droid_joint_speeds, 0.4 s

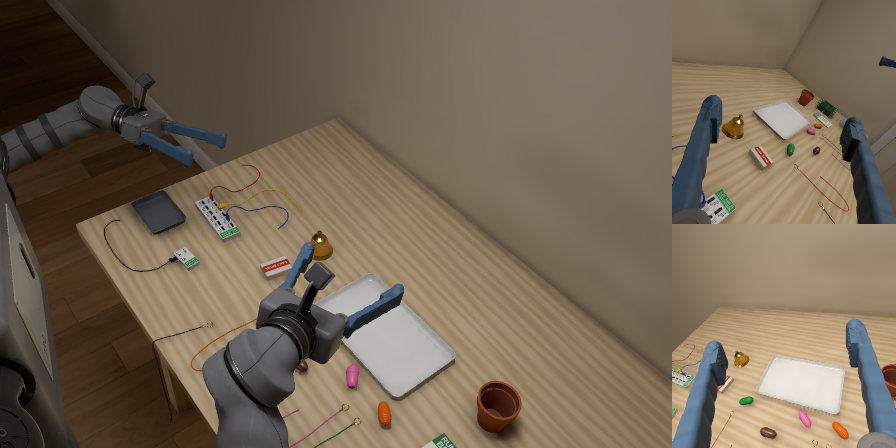R joints 43 53 -31 144 66 -71 -122, 505 -110 1166, 75 59 -29, 61 -79 -2, 124. L joints -32 43 40 115 -68 64 -67, 424 401 1032, 71 -70 -7, -64 -68 35, 124. Camera 231 -620 1830, 31 64 -70, 92 -39 5

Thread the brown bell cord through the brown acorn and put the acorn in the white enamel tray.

[-0.21, 0.01, 0.06, 0.01, -0.17, 0.21, -0.10, 0.08, -0.07, -0.12, 0.03, 0.06, 0.03, 0.08, -0.14, 0.10]
